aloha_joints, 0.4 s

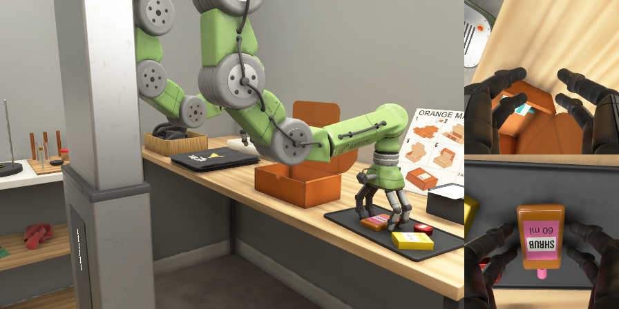R joints 8 1 31 68 138 124 43, 509 -251 840, 0 1 -100, 6 100 1, 68, tips 18 -42 146, 18 42 146, -18 42 146, -18 -42 146. L joints 10 -8 52 77 66 -156 -92, 494 274 976, 7 4 -100, 85 52 8, 37, tips 18 26 146, 18 -26 147, -18 -26 146, -18 27 147. Torso joints 781. Base. Camera -321 -813 1211, 54 82 -21, 83 -55 -1
[0.167, -0.146, 0.911, 1.337, 1.144, -2.729, -1.600, 0.29, 0.018, 0.026, 0.146, 0.018, -0.026, 0.147, -0.018, -0.026, 0.146, -0.018, 0.027, 0.147, 0.131, 0.017, 0.548, 1.178, 2.400, 2.163, 0.751, 0.54, 0.018, -0.042, 0.146, 0.018, 0.042, 0.146, -0.018, 0.042, 0.146, -0.018, -0.042, 0.146, 0.781, 0.000, 0.000, 0.000]

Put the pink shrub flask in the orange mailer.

[0.167, -0.146, 0.910, 1.337, 1.144, -2.729, -1.600, 0.29, 0.018, 0.026, 0.146, 0.018, -0.026, 0.147, -0.018, -0.026, 0.146, -0.018, 0.027, 0.147, 0.130, 0.012, 0.549, 1.184, 2.401, 2.162, 0.753, 0.40, 0.018, -0.032, 0.146, 0.018, 0.032, 0.146, -0.018, 0.032, 0.146, -0.018, -0.031, 0.146, 0.781, 0.000, 0.000, 0.000]
